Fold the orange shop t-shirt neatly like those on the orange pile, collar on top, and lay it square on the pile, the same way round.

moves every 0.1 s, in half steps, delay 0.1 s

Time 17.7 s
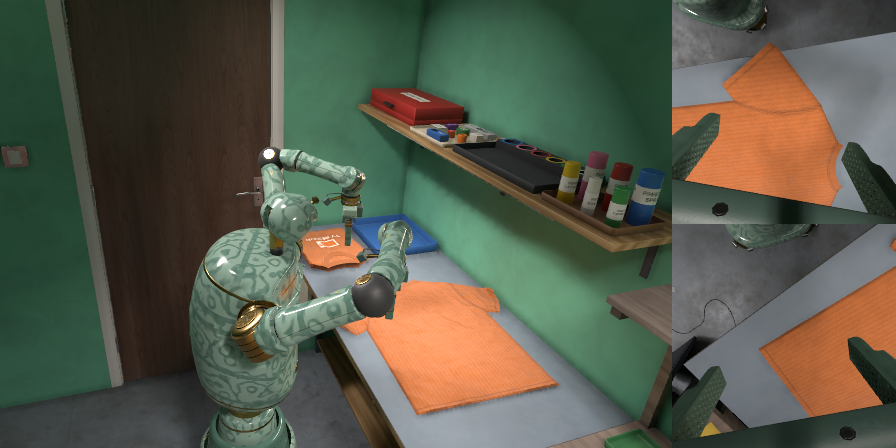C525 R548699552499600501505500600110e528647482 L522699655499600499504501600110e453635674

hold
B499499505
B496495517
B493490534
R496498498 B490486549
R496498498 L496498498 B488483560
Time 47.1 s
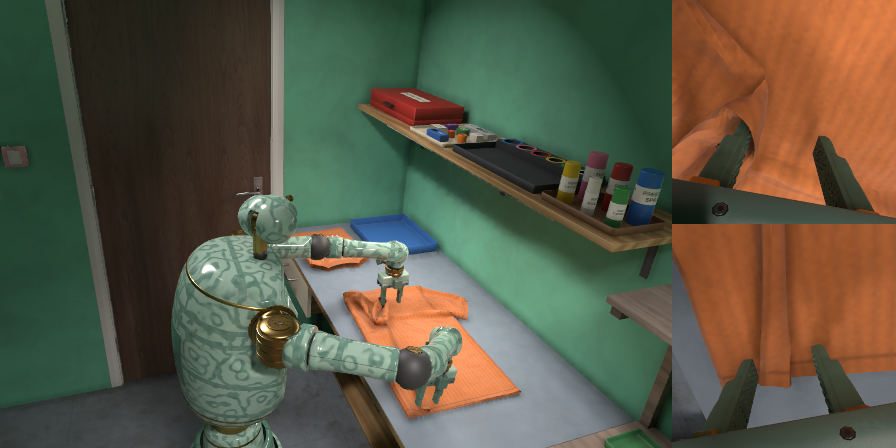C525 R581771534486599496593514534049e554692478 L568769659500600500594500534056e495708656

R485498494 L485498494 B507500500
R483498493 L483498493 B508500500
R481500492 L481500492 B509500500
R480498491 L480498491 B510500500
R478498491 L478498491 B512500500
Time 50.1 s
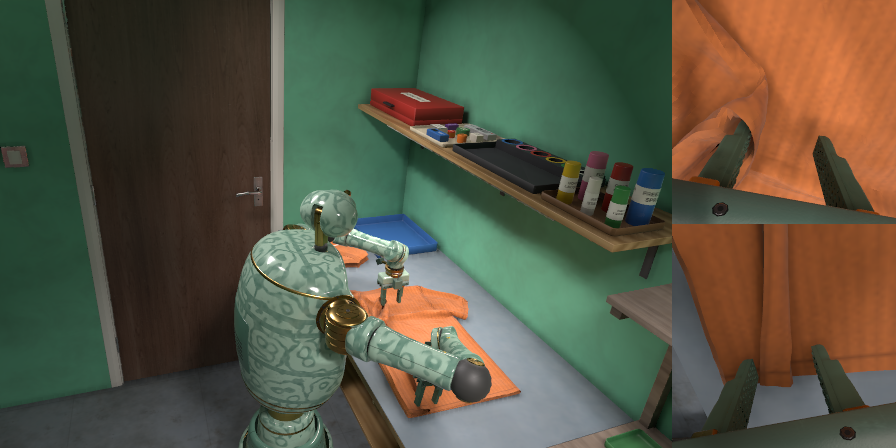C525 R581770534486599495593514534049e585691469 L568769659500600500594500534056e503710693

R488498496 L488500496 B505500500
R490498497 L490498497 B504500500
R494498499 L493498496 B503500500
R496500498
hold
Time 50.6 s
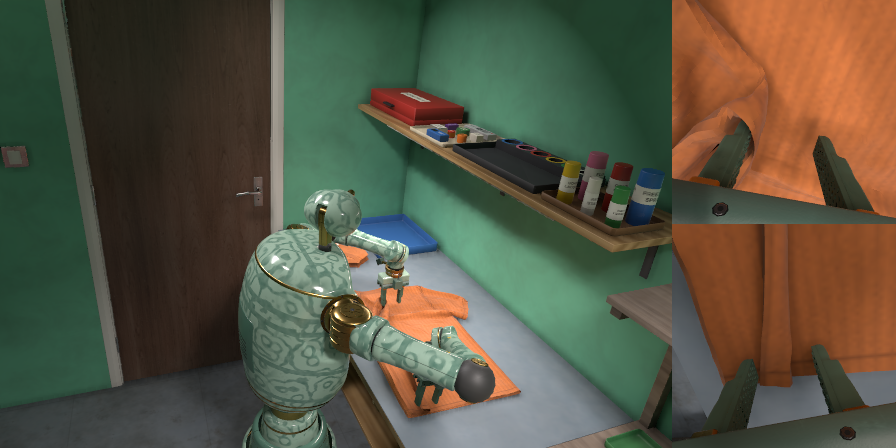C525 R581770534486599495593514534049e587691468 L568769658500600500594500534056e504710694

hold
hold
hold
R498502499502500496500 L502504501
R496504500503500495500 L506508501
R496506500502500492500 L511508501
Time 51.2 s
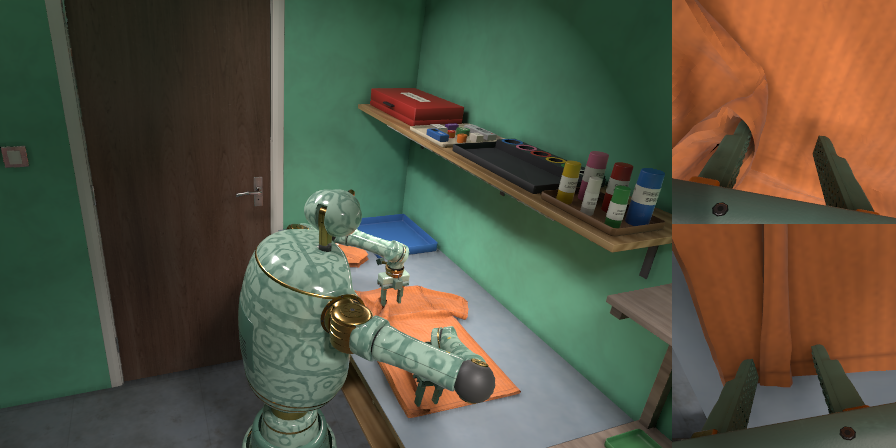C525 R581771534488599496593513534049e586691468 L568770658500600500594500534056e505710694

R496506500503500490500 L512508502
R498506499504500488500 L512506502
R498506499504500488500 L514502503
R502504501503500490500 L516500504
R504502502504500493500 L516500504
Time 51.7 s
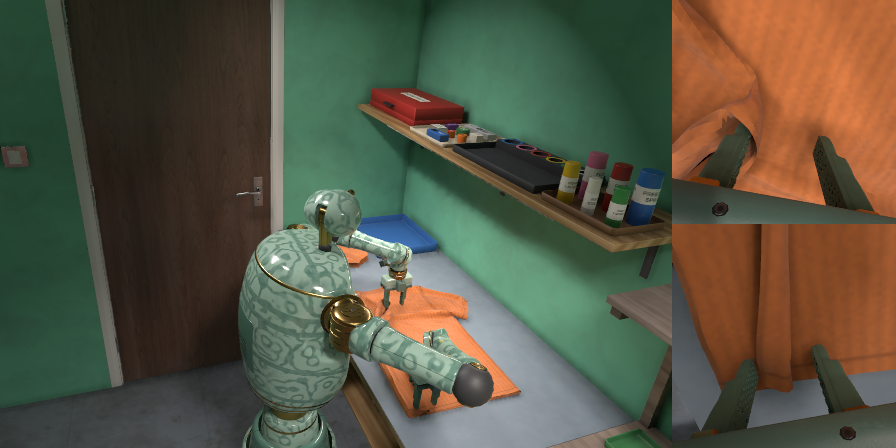C525 R580773534497600499594503534049e585692467 L572771659500600500594500534056e507711693

R510500503502500496500 L519500503
R518500505 L519500503
R528500511 L519500503
R534500513 L519500503
R535500514 L517498502
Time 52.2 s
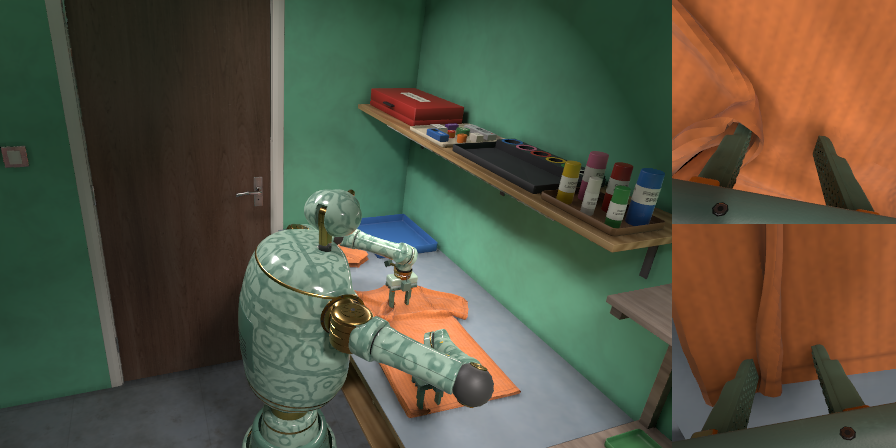C525 R585773536500600500594500534049e587692468 L577772660500600500594500534056e511712691

R536500512 L516498504
R536498512 L514498503
R530498511 L512500502
R519500508
L502498501
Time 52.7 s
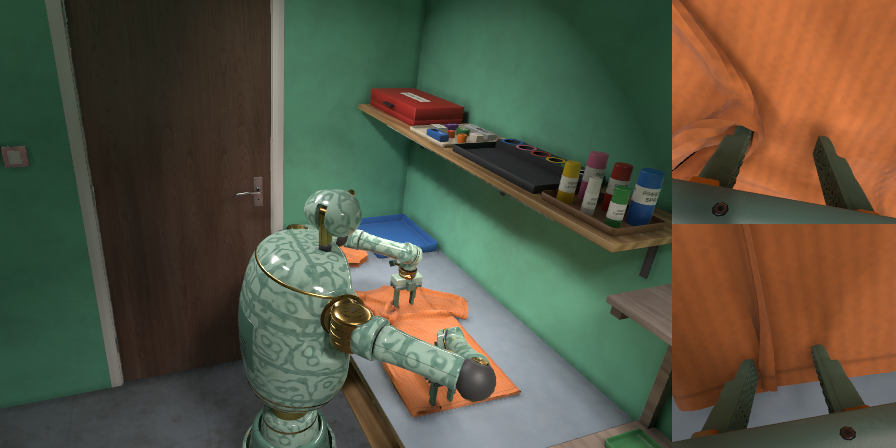C525 R595773539499600500594500534049e589692472 L581772661500600500594500534056e514712689

L500498500
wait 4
L500500500
hold
hold
hold
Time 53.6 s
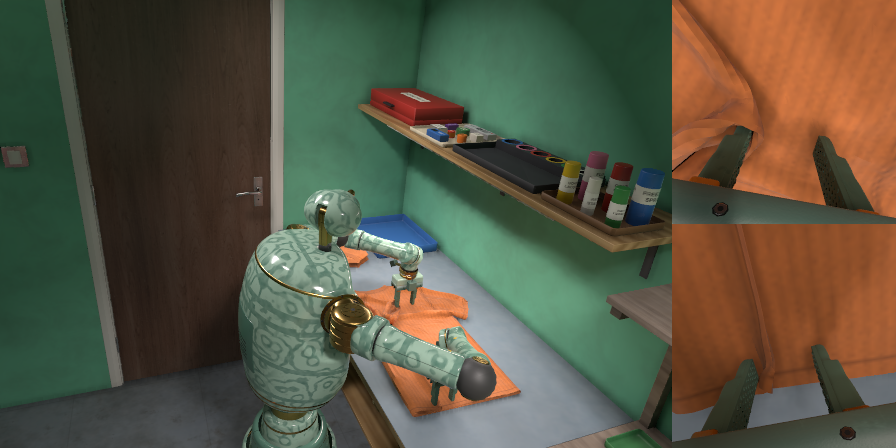C525 R595773539500600500594500534049e589692472 L581772661500600500594500534056e514712689

L501482498
L503466499
L504456500
L502454501
L500452500
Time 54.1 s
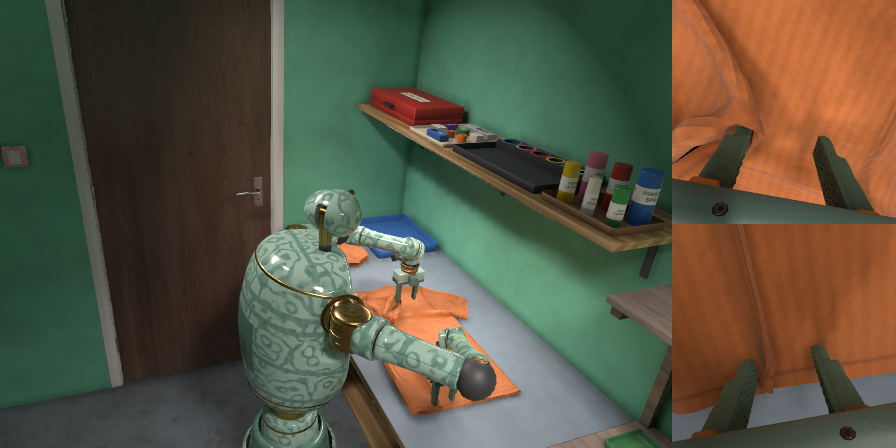C525 R595773539500600500594500534049e589692472 L582763661500600500594500534056e515708690

L499450502500502500510
L497450505
L495448509500500500509
L493448514
L489448521500500500508
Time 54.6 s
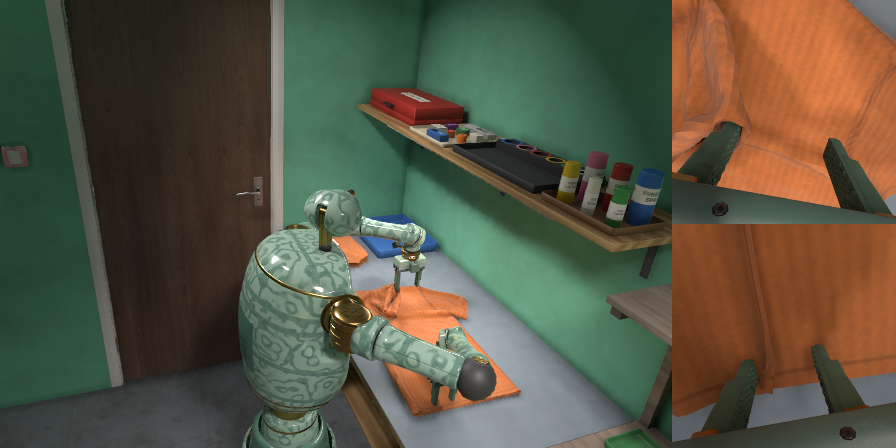C525 R595773539500600500594500534049e589692472 L581750663500600500594500534074e514700692

L486450531
L483452536499500502509
L481456540
L478458542500500500507
L476460546
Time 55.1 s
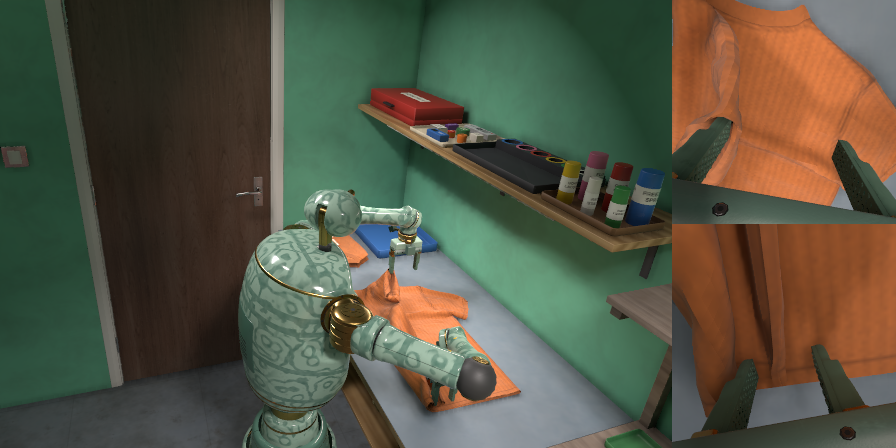C525 R595773539500600500594500534049e589692472 L577737673500600500594500534098e508693696

L475464548500500500507
L475468548
L476474546502500501505
L477476544
L479480539
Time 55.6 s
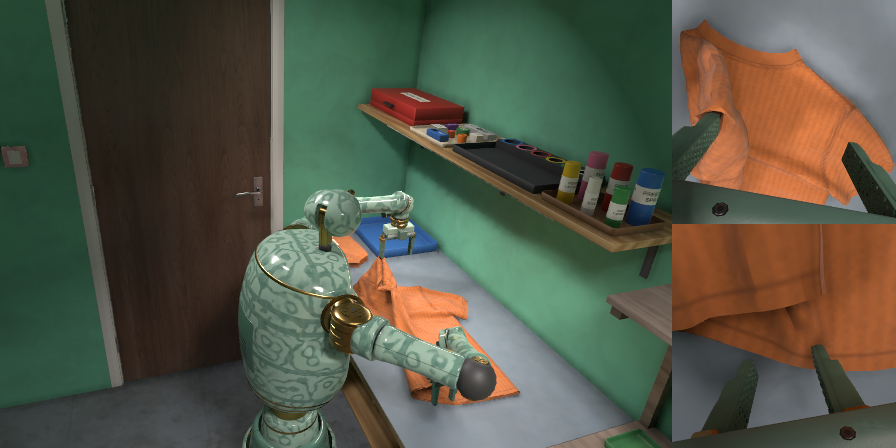C525 R595773539500600500594500534049e589692472 L571729686500600500594500534110e500689699

L488488523
L496496507500500500500
hold
hold
hold
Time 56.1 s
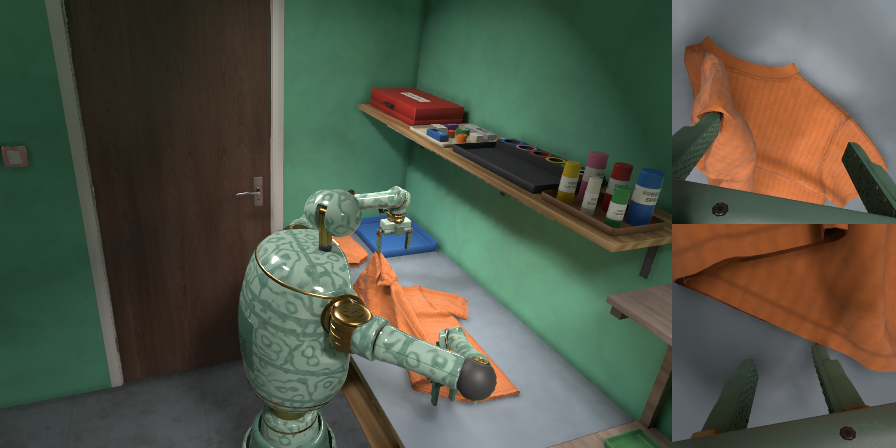C525 R595773539500600500594500534049e589692472 L569728689500600500594500534110e499689699

hold
L498498499
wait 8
R498480499
R496460500
R492448502
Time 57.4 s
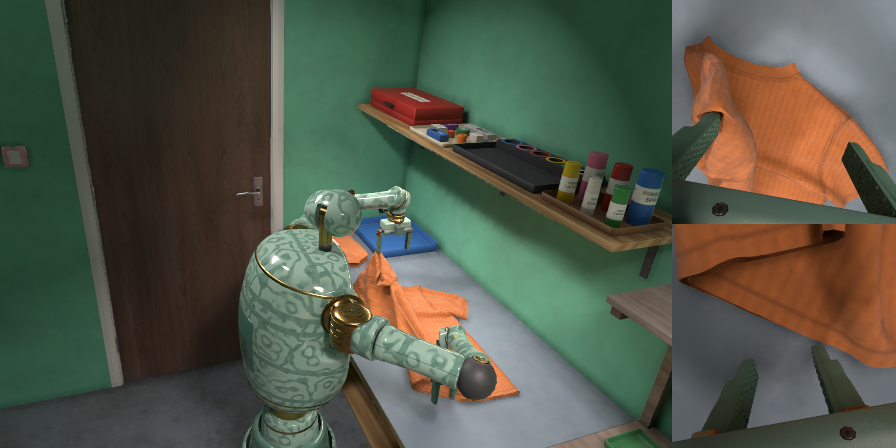C525 R595769539500600500594500534049e588690471 L569728689500600500594500534110e499689699

R491446504498500499503
R490446506
R491446509
R487444516
R483444523500500500505
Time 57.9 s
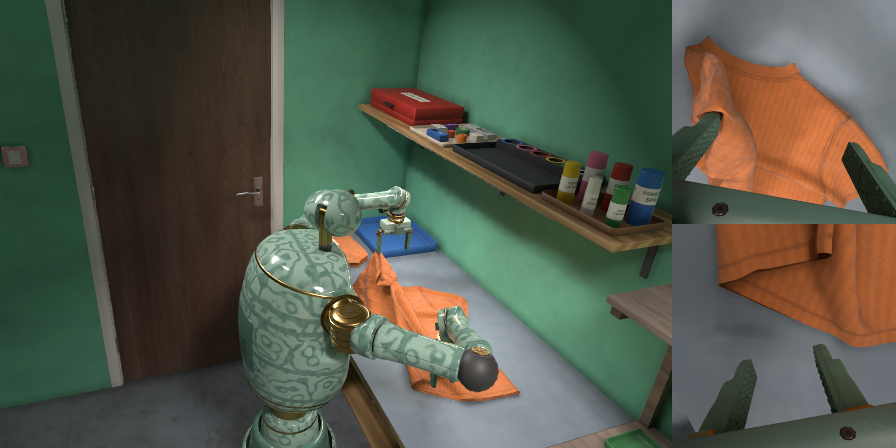C525 R592754541500600500594500534052e588683471 L569728689500600500594500534110e499689699

R480446533
R478448541e515468540
R478450550
R478452554500500500505
R476456558
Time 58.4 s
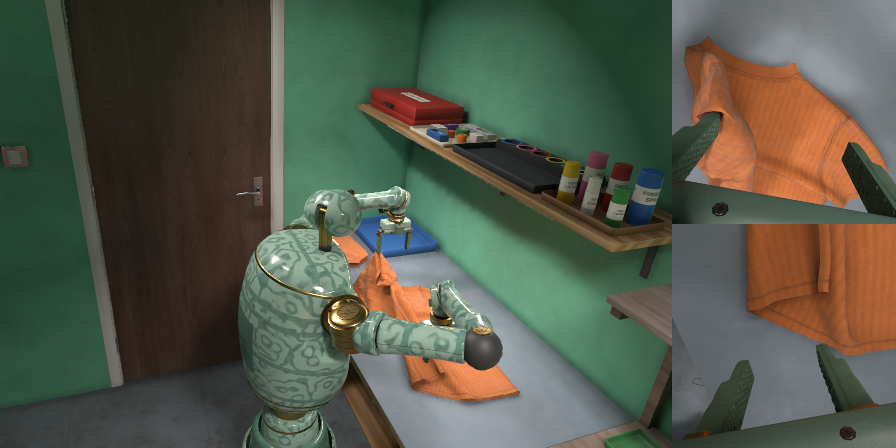C525 R586740553500600499594500534062e592675482 L569728689500600500594500534110e499689699

R475462559
R475468559
R477472560502500501504
R479478557
R481482549
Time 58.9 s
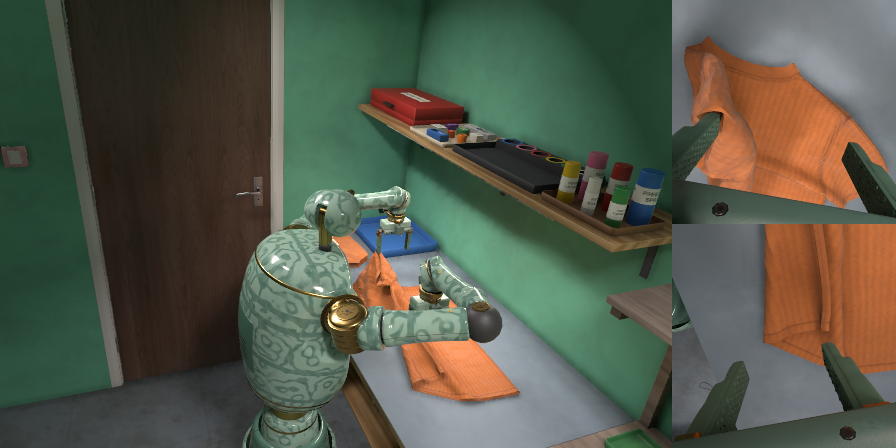C525 R580732569500600500594500534066e596671499 L569728689500600500594500534110e499689699

R487490529
hold
hold
hold
hold
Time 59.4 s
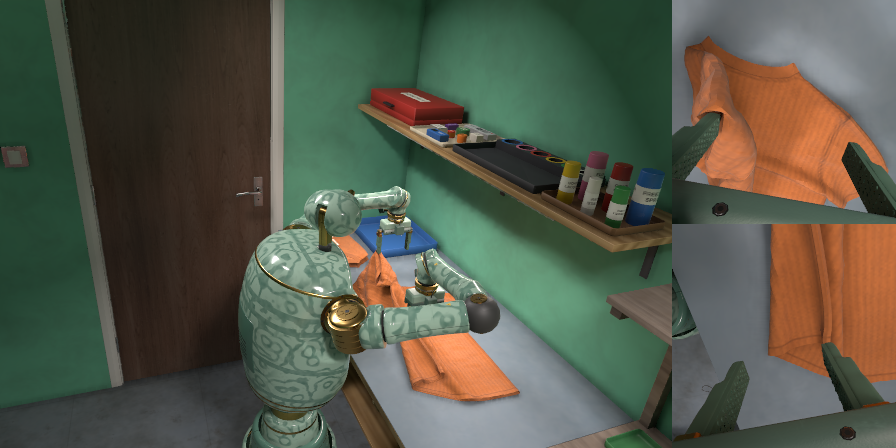C525 R579731573500600500594500534066e596670503 L569728689500600500594500534110e499689699

hold
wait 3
B498500500
B488500500
B473499500
B459499500
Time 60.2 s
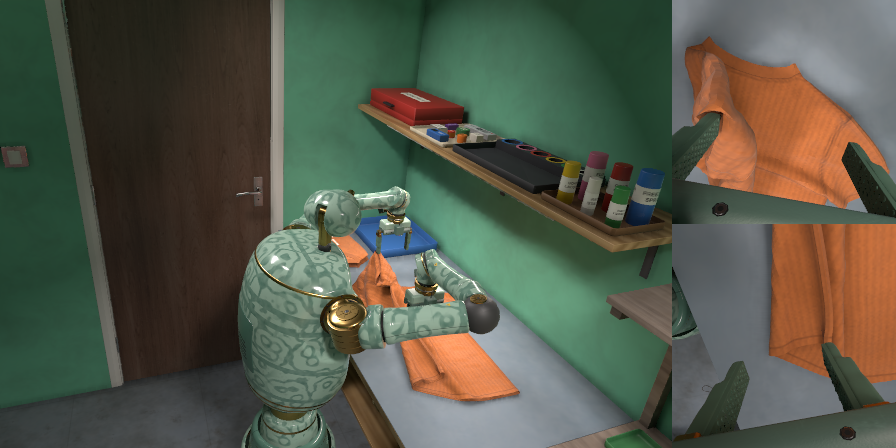C525 R576731572499600500594501534066e591670501 L567729688499600500594501534110e494689697

B449499501
B444499500
B445499500
B450499500
B460499500
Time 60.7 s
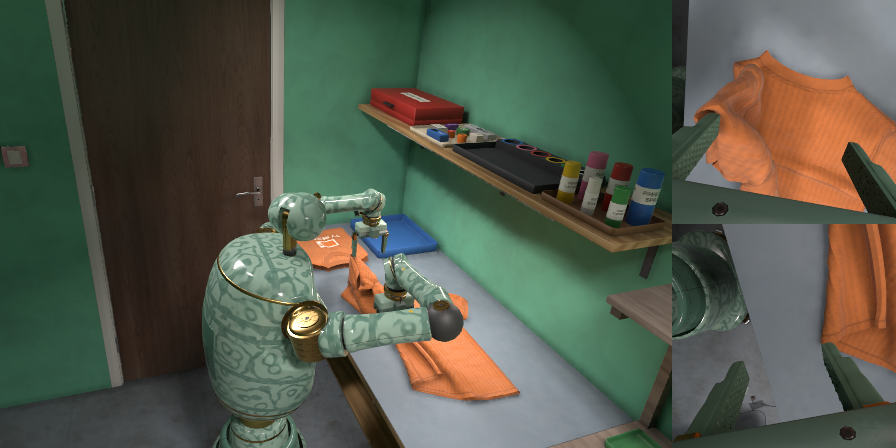C525 R549730562500600500594500534066e564670491 L539728678500600500594500534110e467689687

B473499500
hold
hold
hold
hold
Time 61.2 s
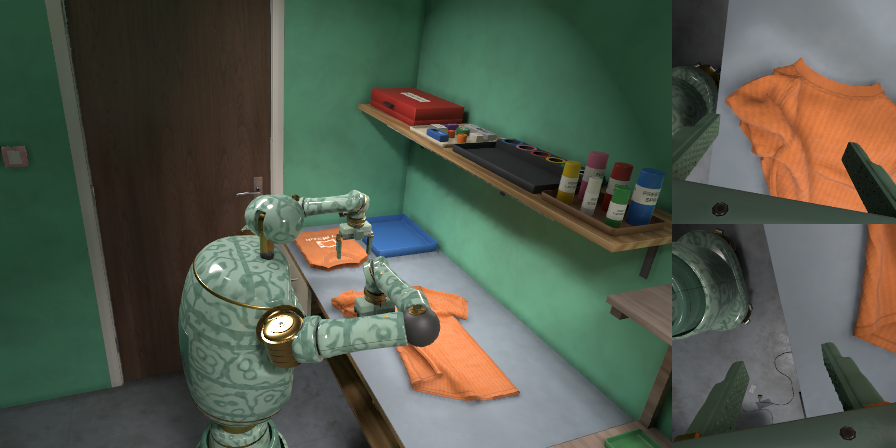C525 R541731559500600500594500534066e558670489 L531728674500600500594500534110e461689685

hold
hold
hold
hold
hold
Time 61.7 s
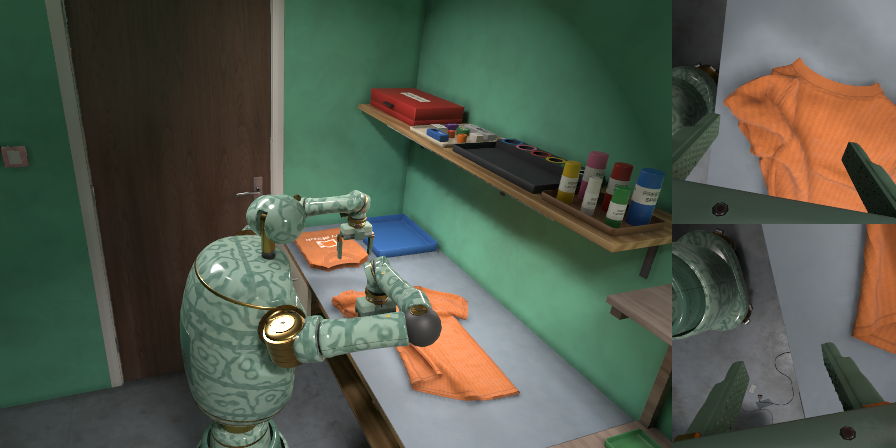C525 R541731559500600500594500534066e558670489 L531728674500600500594500534110e461689685

hold
hold
hold
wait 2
L492500485500500500493
L485504469500500500484
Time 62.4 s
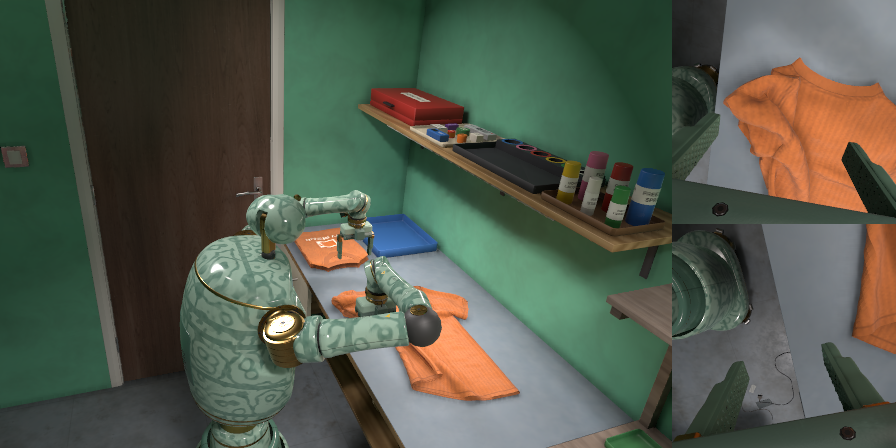C525 R541731559500600500594500534066e558670489 L531728673500600500594500534103e460689685

L480506460
L478508457500500500490
L477512454
L477516454500500500489
L477520454
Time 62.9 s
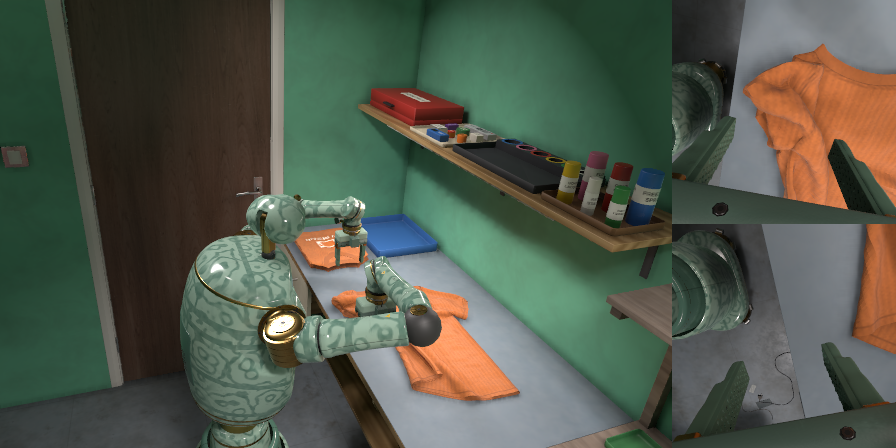C525 R541731559500600500594500534066e558670489 L525731662500600501594499534073e457689685

L474524455499500502488
L474526455
L475528457498500499488
L475530462
L474532464500500500495
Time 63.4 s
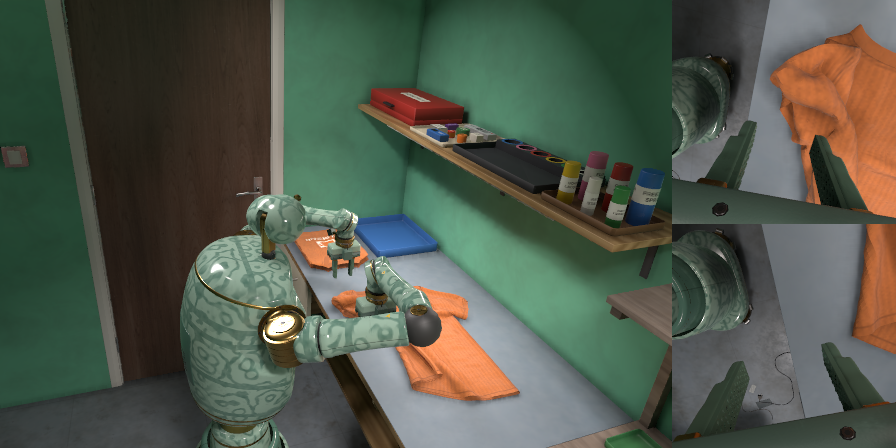C525 R541731559500600500594500534066e558670489 L518738650501600500594499534049e455692686

L475534466
L477536472499500502496
L479540475
L482542479500500500496
L483542482
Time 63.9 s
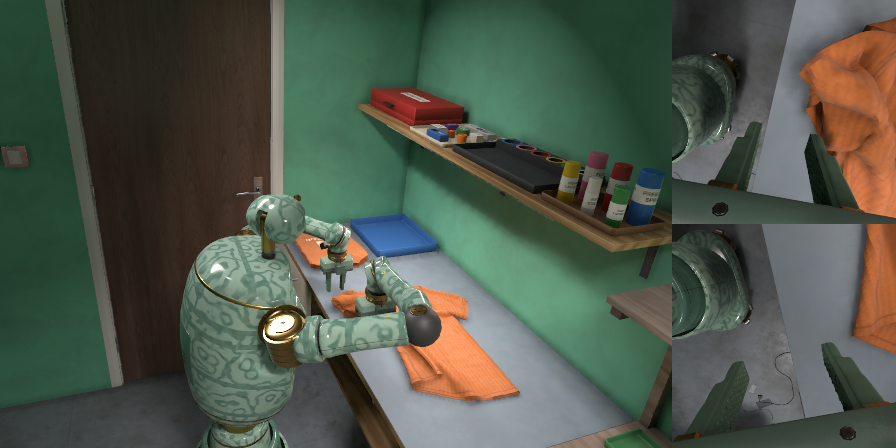C525 R541731559500600500594500534066e558670489 L512749642500600500594500534036e454696686

L483540484500500500497
L484538487
L487532491
L491518495
hold
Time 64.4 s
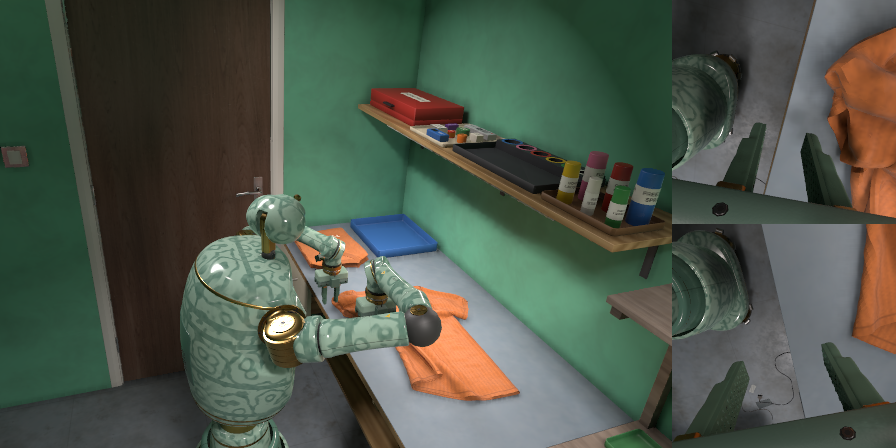C525 R541731559500600500594500534066e558670489 L509758639500600500594500534033e452700685

hold
hold
L499496515500500500506
L497494532500500500515
L494492542
L494492546500500500525
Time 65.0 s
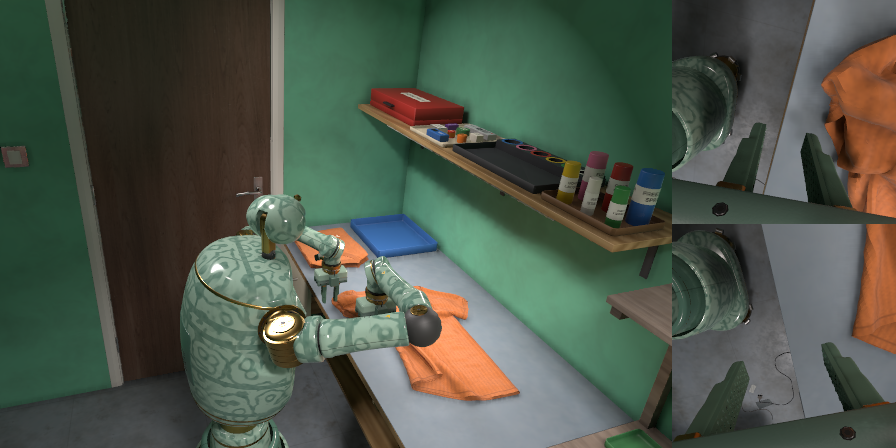C525 R541731559500600500594500534066e558670489 L508757644500600500594500534033e448699686

L493492551
L494490554500500500514
L493488555
L492488554500500500508
L492490553
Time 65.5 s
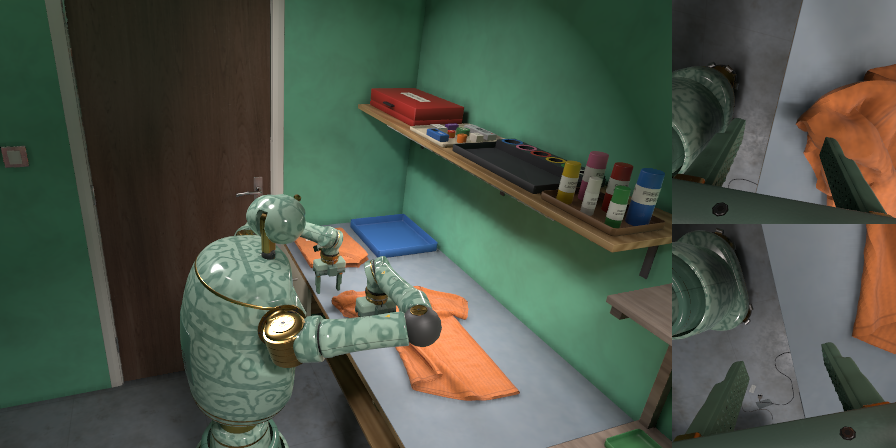C525 R541731559500600500594500534066e558670489 L507755658500600500594500534076e439696687

L494492549501500498507
L495492543
L495492536
L496494520
L499498506
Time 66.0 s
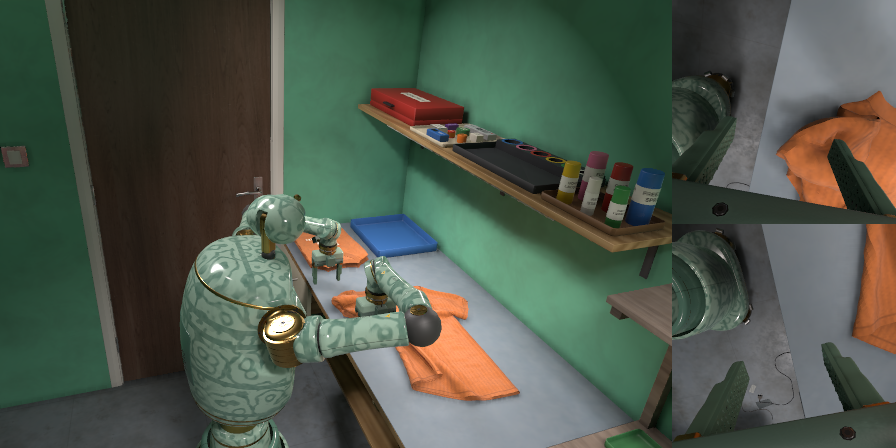C525 R541731559500600500594500534066e558670489 L505753670500600500594500534083e434694686

hold
hold
R517508502500500500497 L501502494501500498497
R536518505500500500496 L504506488503500495493
R550526508 L506508485503500490500
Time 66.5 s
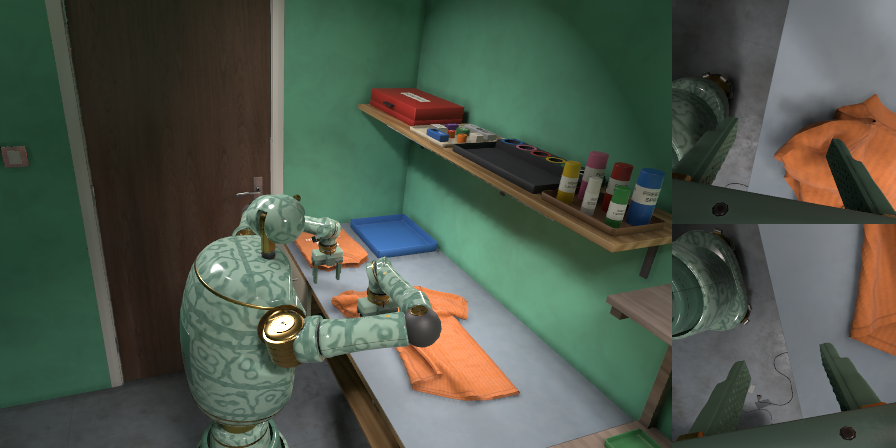C525 R544732559500600500594500534062e558671489 L506754669502600501594498534076e434694686

R553528510 L506508485503500490495
R560530511 L506508485506500489500
R564534511501500498495 L507510483506500489495
R568536513 L507512479505500487500
R569536514 L507510479505500487495
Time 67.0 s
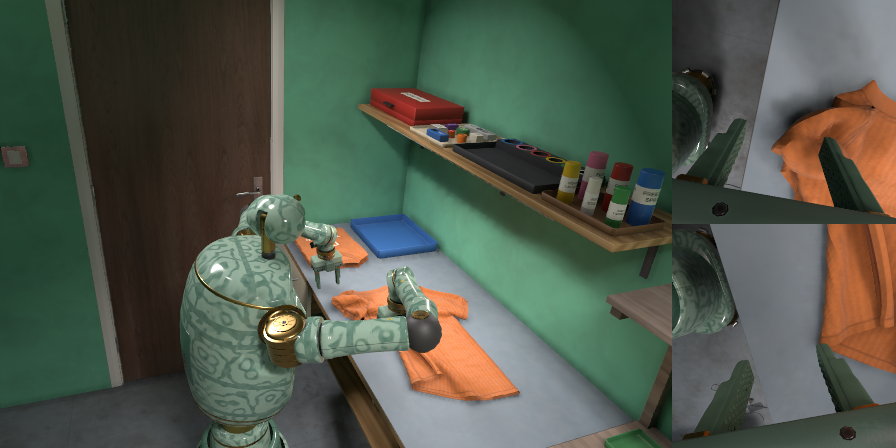C525 R561742563500600500594500534057e560676491 L508757664513599505593486534066e433695686

R570536512 L508510481505500487500
R570536512501500498496 L509510480505500487495
R568536513 L507510479505500487500
R565534514 L506510480504502488497
R561530512 L507510483504500488500
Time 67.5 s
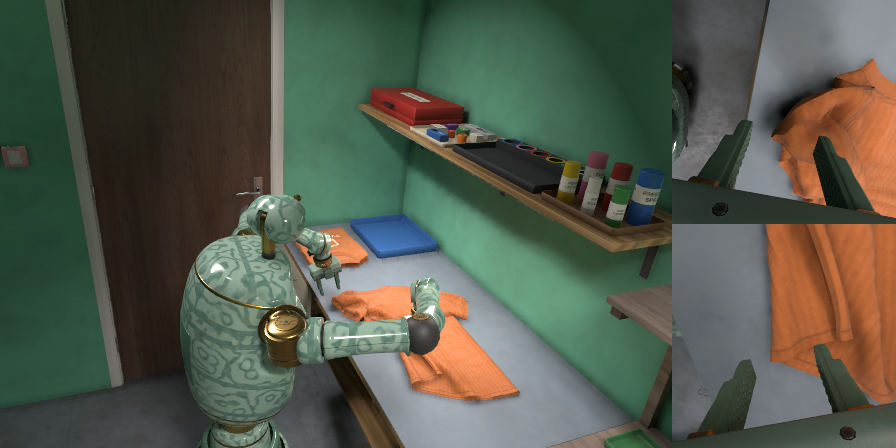C525 R580752566500600500594500534053e560683498 L510760659525597509591474532053e432696686

R555528511498500499496 L507508483503500490497
R549526510 L504506484503500490500
R541522508501500498500 L504504488502500492500
R525510504 L502502492
R508502502 L500500496501500498500
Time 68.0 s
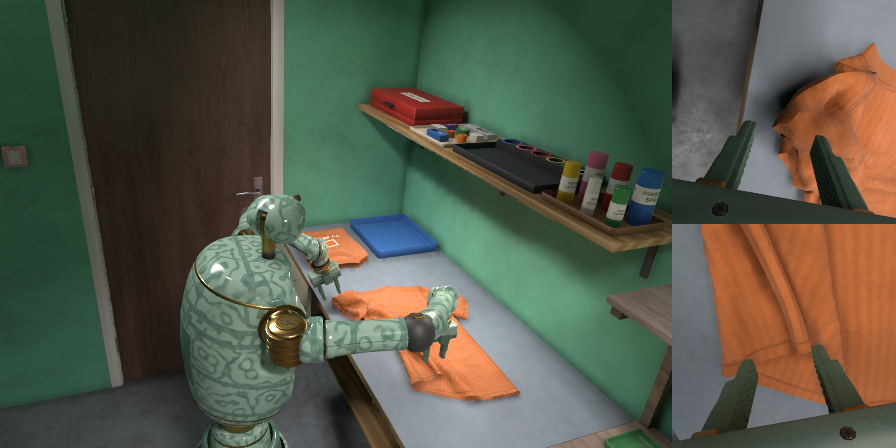C525 R592758568500600500594500534049e560687506 L511761655532594511589467532050e432697686

hold
hold
hold
hold
R501506498 L502504501
R503514499500500500497 L504510502
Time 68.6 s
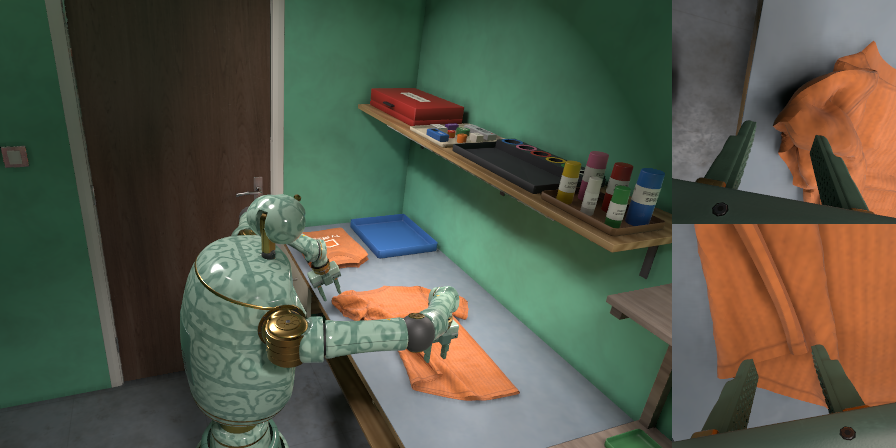C525 R592758568500600500594500534049e560688506 L512762655532594511588466532050e432697686

R504520500 L504514502
R504520500 L504514502
R504522500 L505516503
R504524500500500500497 L505518503
R507526499 L506518501
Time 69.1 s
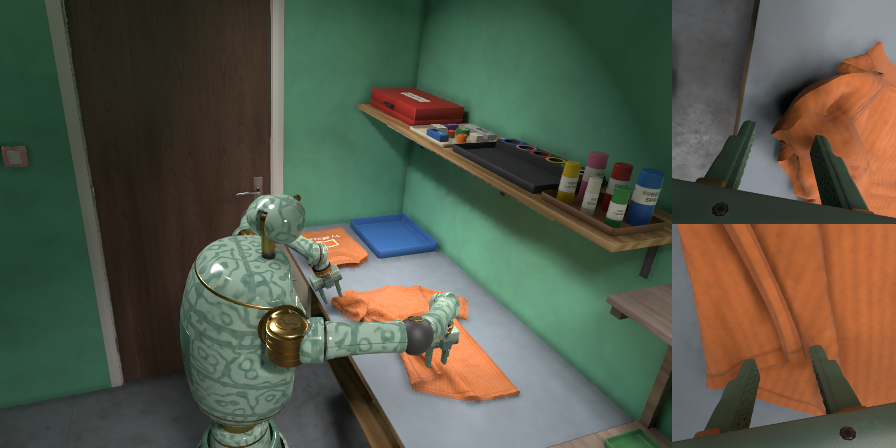C525 R594765569500600500594500534043e559692508 L513766656532594511589466532050e434699686

R507526499 L506516501
R505524498 L505514503
R504522500500502500497 L504514502
R504520500 L504514500
R503516499501500498497 L504512500502500501497
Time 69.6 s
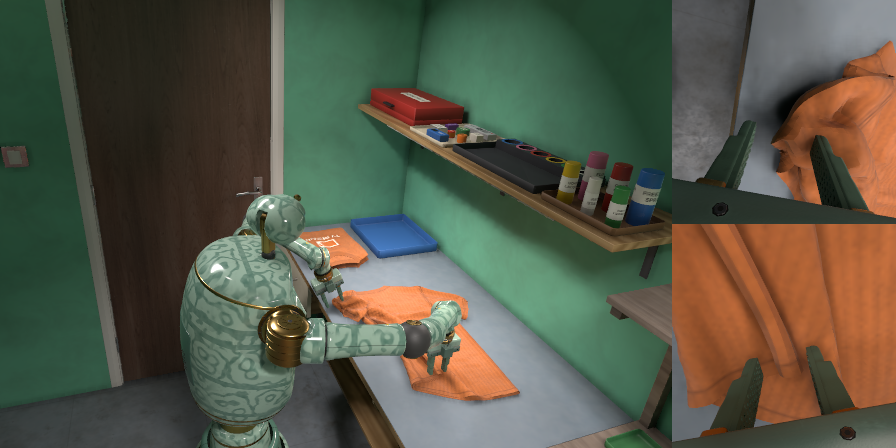C525 R596771569499600500594501533040e559696510 L515771657532594511588466532050e436701686

R503508499 L502506501
R500502500500500500497 L500502500500500500497
L500504500
R498500499500500500497 L500504500500500500497
L500504500
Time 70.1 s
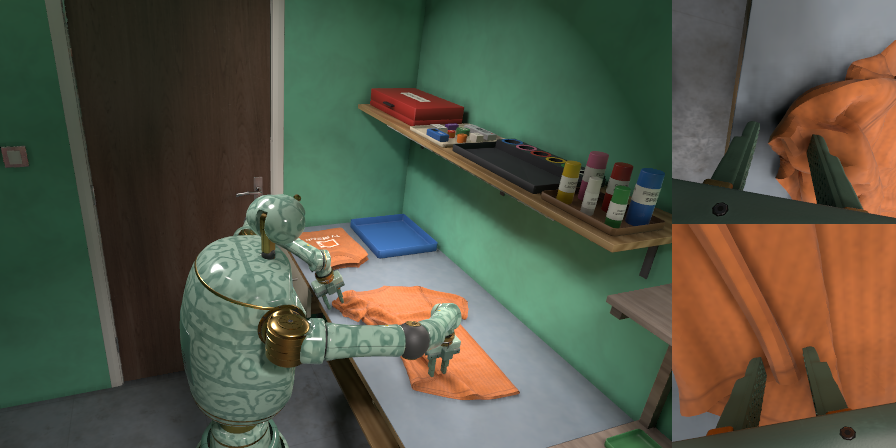C525 R596773569500600500594500533031e559697510 L515772657532594512589466532041e437702686

R499498497500500500497 L500504500500500500497
L500506500
R500498500500500500497 L500504500500500500497
L500502500
R498500499500500500497 L500500500500500500497
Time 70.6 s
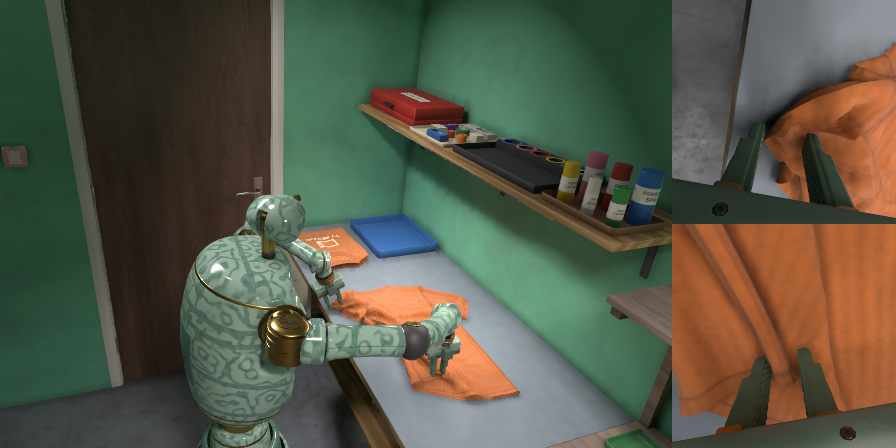C525 R596772569500600500594500533025e559697510 L515774657532594512589466532035e437703686

R498500499
R500500500500500500497 L498498499501500498497
hold
R498498499500500500497 L500500500500500500497
hold
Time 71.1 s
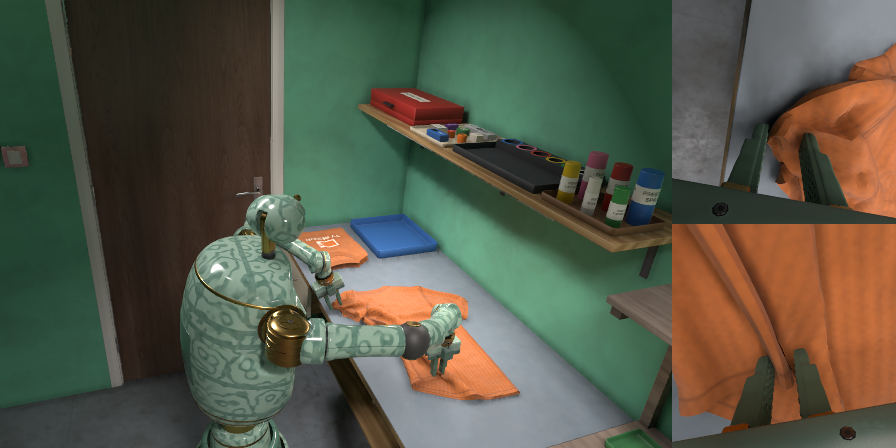C525 R596773569500600500594500534016e559697510 L515774657532594512588466532026e437703686

R500498500500500500497 L501500498500500500497
hold
R498500499500500500497 L498498499500500500497
hold
R498500499500500500497 L498498499500500500497
